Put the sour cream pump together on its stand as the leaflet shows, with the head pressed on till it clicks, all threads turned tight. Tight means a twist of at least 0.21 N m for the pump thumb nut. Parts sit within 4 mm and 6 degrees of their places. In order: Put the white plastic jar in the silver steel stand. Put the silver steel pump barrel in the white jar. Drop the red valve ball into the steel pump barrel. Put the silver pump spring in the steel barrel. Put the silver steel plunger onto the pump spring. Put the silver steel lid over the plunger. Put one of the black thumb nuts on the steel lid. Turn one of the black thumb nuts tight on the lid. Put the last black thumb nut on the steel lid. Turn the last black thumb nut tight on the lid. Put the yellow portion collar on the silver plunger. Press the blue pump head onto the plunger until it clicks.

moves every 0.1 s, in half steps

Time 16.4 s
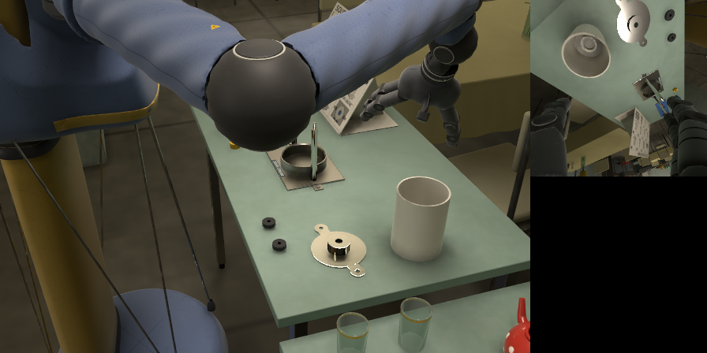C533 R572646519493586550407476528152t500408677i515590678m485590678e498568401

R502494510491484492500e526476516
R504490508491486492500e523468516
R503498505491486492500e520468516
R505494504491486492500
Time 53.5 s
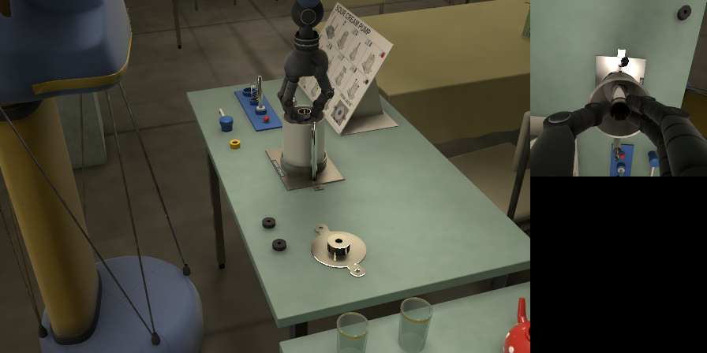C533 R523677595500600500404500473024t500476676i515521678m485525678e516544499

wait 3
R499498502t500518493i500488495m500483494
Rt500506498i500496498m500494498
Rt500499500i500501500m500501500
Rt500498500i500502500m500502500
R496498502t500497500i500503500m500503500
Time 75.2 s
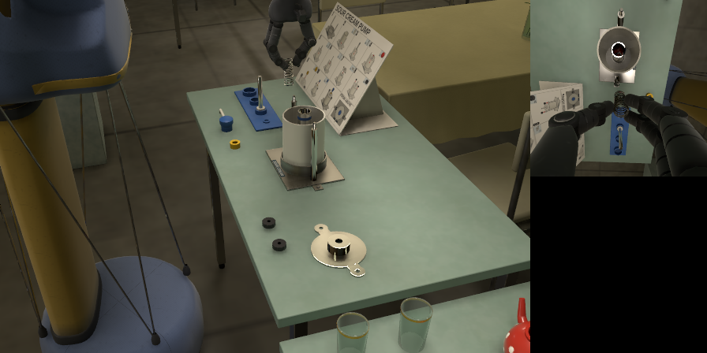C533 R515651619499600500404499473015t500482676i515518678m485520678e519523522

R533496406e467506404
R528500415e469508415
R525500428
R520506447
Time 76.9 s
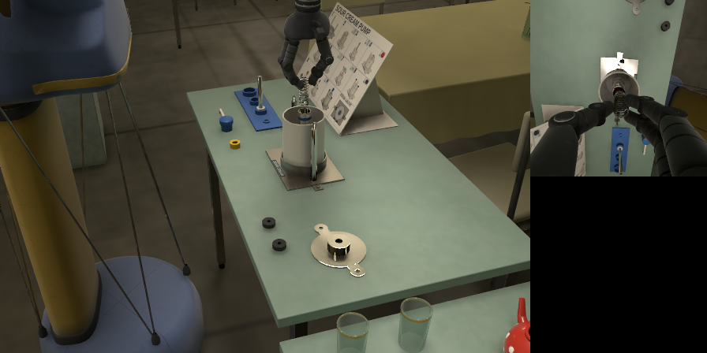C533 R523654596498600500404498473015t500482676i515518678m485520678e511526498

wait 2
R497498503
R499502504
R501504506
R501506506
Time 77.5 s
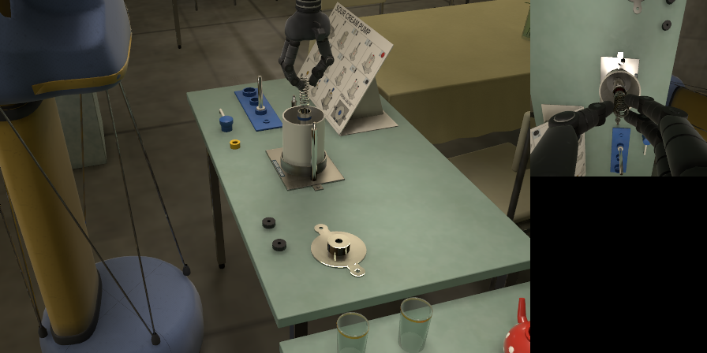C533 R524655597498600500404498473015t500482676i515518678m485520678e511527499

R497508503t500505498i500496499m500494498
R497510500
R497508500
R496508502
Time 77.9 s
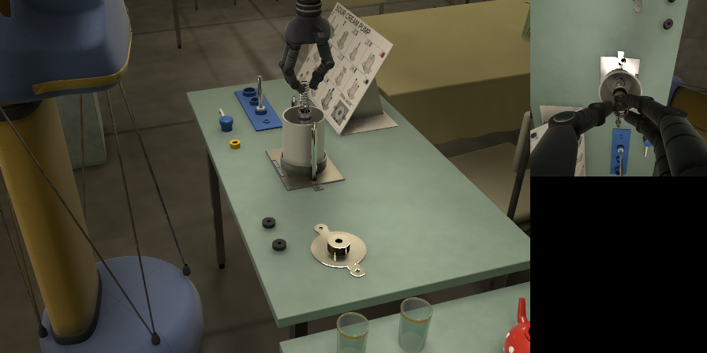C533 R524657597498600500404498473015t500481676i515518678m485519678e512528499

R497508503
R497508503
R499508502
R497508500e500502500
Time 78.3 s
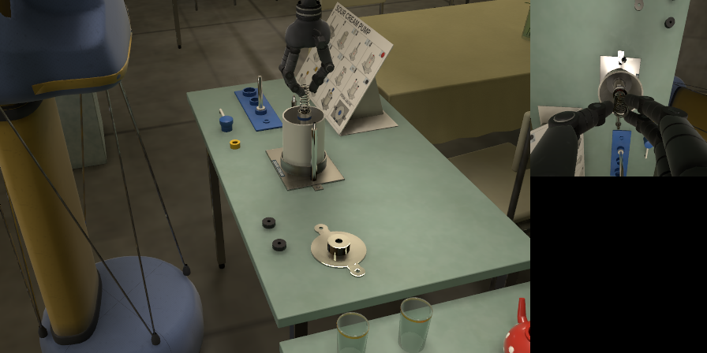C533 R524660597498600500404498473015t500481676i515518678m485519678e513530500

R497508500e500500503
R496506502e501508498
R497508503
R499508502
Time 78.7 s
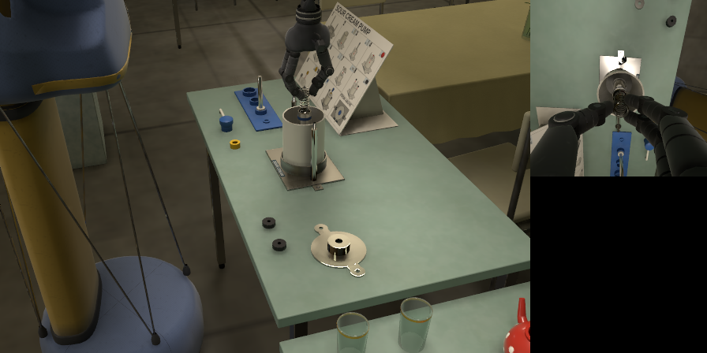C533 R524662597498600499404498473015t500481676i515518678m485519678e513530500

R499508502
R496508502
R496508502
R497508503
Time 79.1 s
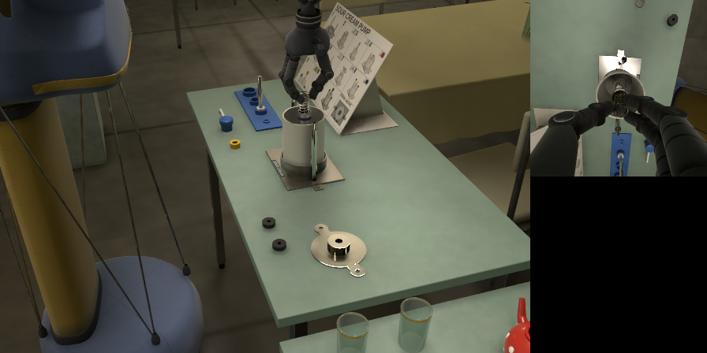C533 R524664597498600499404498473015t500481676i515518678m485519678e514532501

R499508502
R499508502
R497508503
R497508503
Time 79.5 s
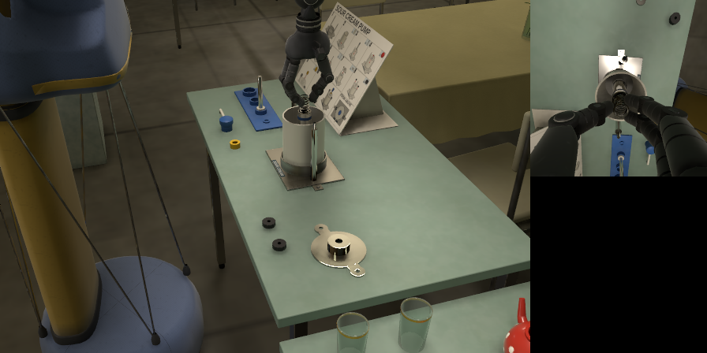C533 R524667597498600500404498473015t500481676i515518678m485519678e514534501

R497508503
R497508500
R497508500
R499508502
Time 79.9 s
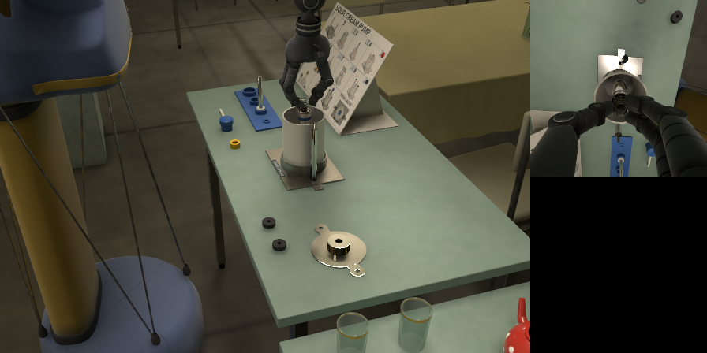C533 R524669597498600500404498473015t500481676i515518678m485519678e515535501

R497508503
hold
hold
hold
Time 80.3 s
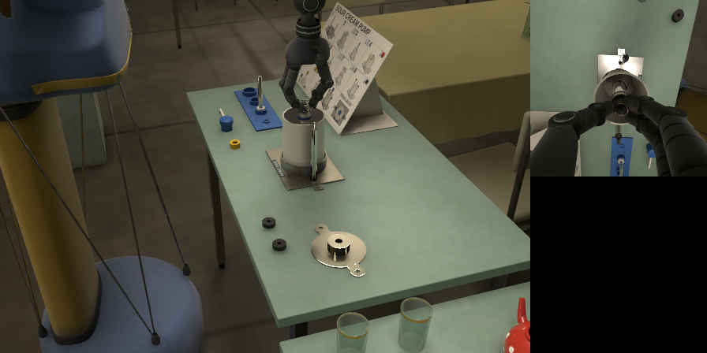C533 R524670597498600500404498473015t500481676i515518678m485519678e515536501

Rt500503499i500498500m500497499
Rt500501500i500499500m500499500
Rt500498500i500501500m500502500
Rt500497500i500503500m500503500
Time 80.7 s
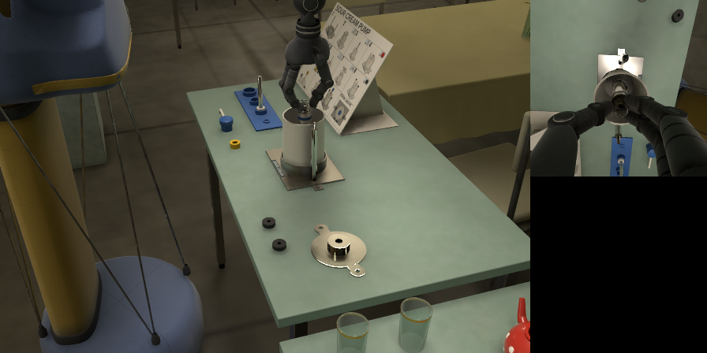C533 R524670597498600500404498473018t500480677i515519678m485521678e515536501

Rt500496500i500504500m500504500
Rt500494500i500507500m500506500
Rt500495500m500504500
Ri500503500
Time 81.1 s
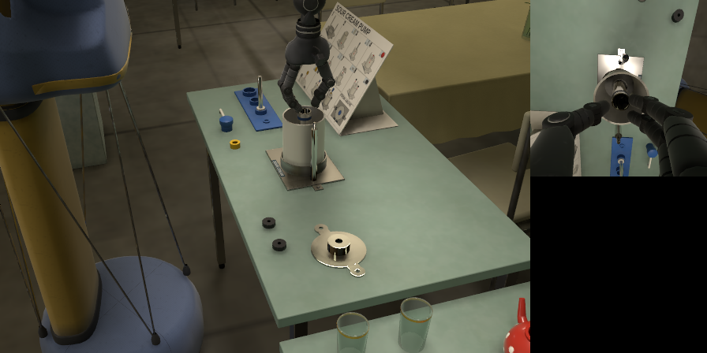C533 R524670597498600500404498473030t500474677i515526678m485526678e515536501

hold
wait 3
R499496502
R499494502
R497482503
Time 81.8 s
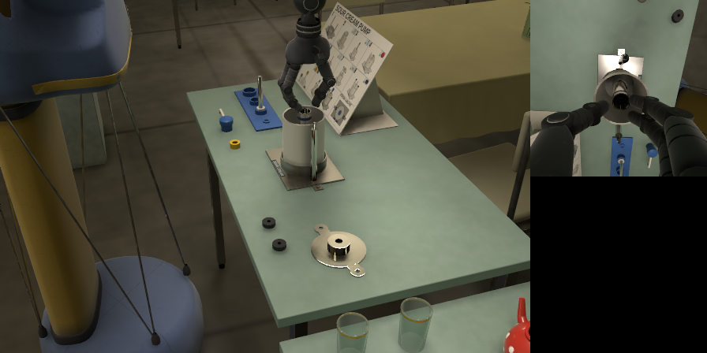C533 R524670597498600500404498473031t500473677i515526678m485526678e515536501

R495464506
R487460526e500474518
R475476557
R465492585
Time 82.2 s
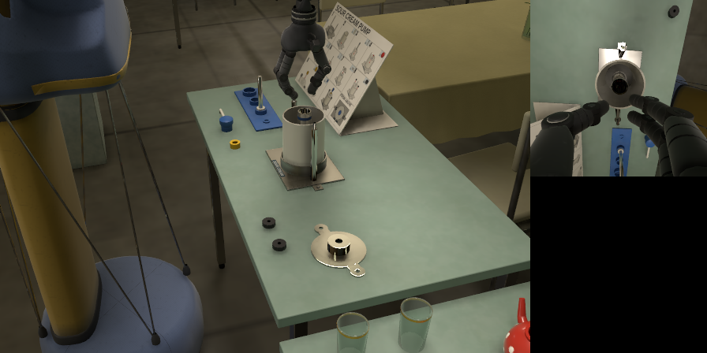C533 R521664603499600500404499473031t500473677i515526678m485526678e516532506

R460500599
R458500605498500499500e535500603
R455500606e531498608
R455502606e528508602
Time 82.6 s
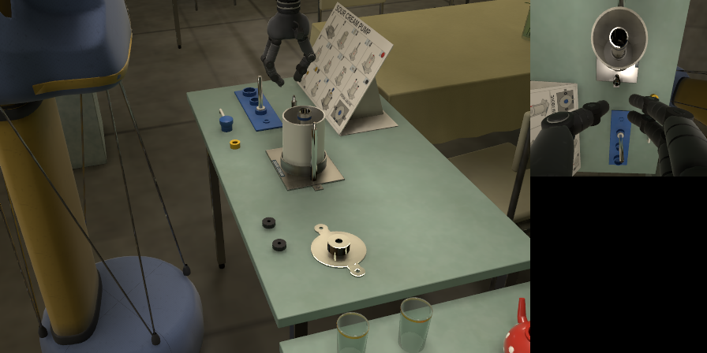C533 R512664627499600499404499473031t500473677i515526678m485526678e524531529

R455508603e523516601
R457514604501500498500e521522605
R457518604e517526606
R458520602e512524603
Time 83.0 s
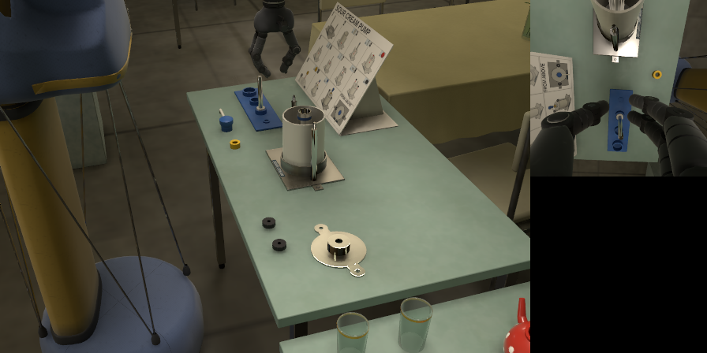C533 R503668649500600499404499473031t500473677i515526678m485526678e528535554

R459522601e506526603
R459522595e502528599
R462522585501500498500e499528587
R471522567e498528566
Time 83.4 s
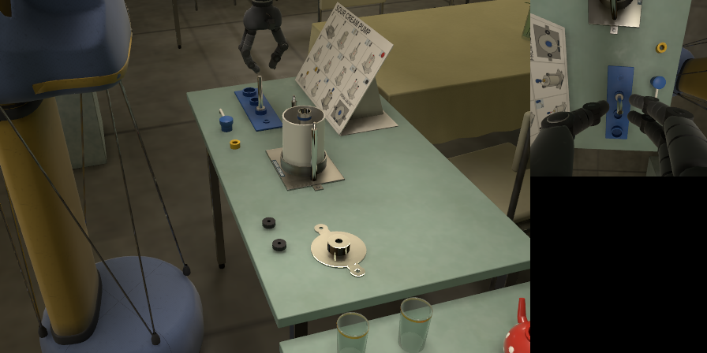C533 R495673669500600499404500473031t500473677i515526678m485526678e529540576

R481526546e499526546
R489522527
R493512515
R495504506
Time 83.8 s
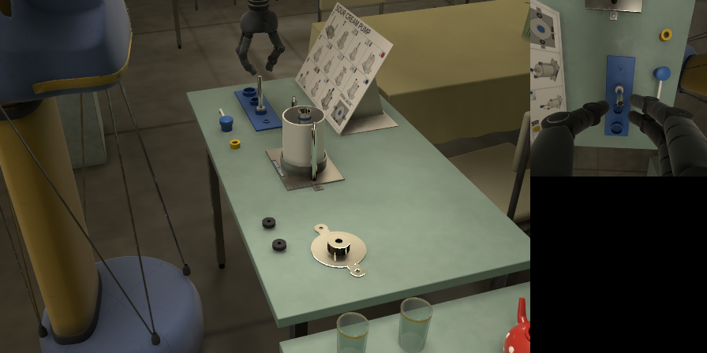C533 R494677674500600499404500473031t500473677i515526678m485526678e528544584

R495500503
R496500502
hold
hold
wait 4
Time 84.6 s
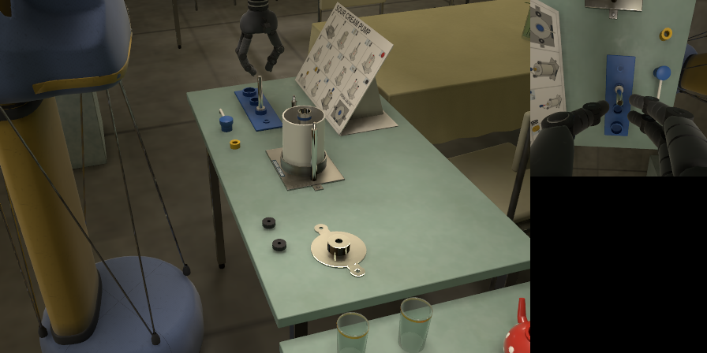C533 R493678674500600499404500473031t500473677i515526678m485526678e528544585

hold
R498522509
R497544516503500500500
R497548513
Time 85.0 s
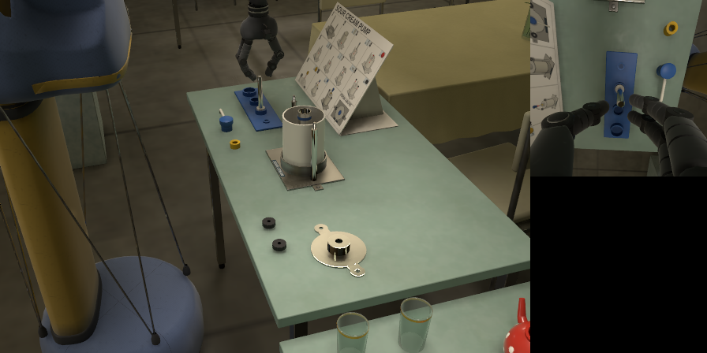C533 R493684676500600500404500473031t500473677i515526678m485526678e529548586

R499536507
R499520502
hold
hold
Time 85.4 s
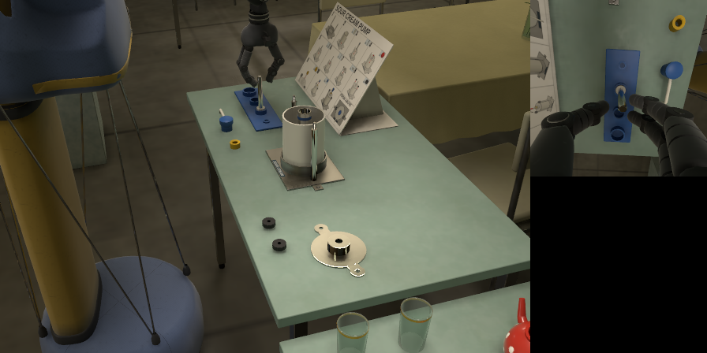C533 R493688676500600500404500473031t500473677i515526678m485526678e529552587

hold
Rt500505500i500496500m500495500
Ri500495500m500494500
Rt500506500i500495500m500494500
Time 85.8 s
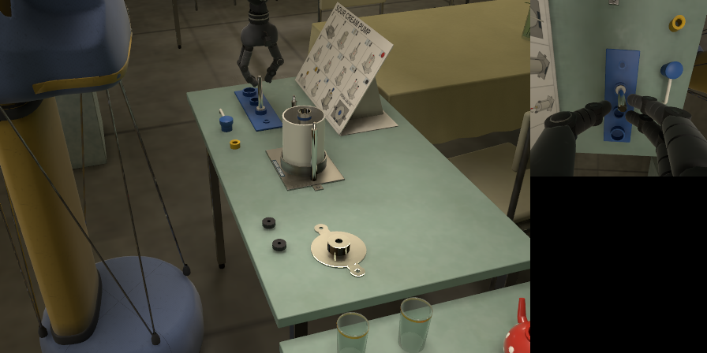C533 R493688676500600501404500473022t500477677i515522678m485522678e529552587

Rt500506500i500495500m500494500
Rt500505500i500495500m500494500
Rt500505500i500495500m500494500
Rt500505500i500495500m500494500
